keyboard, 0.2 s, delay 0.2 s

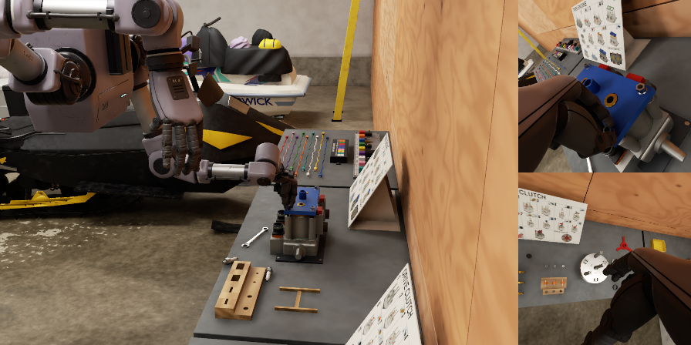R -161 301 1002, -36 89 29, 62 46 -64, 96, tips 15 -12 123, 26 105 124, 5 106 125, -16 106 122, -40 102 103. L 78 763 1823, 0 100 -1, -52 -1 -85, 5, tips 16 -36 124, 21 -57 126, 5 -55 124, -11 -40 60, -27 -38 55. Base. Camera 1753, -1 33 94, 100 2 0

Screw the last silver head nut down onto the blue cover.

L> r1 e24 x5 ring 0 -1 -2 little 0 0 -1
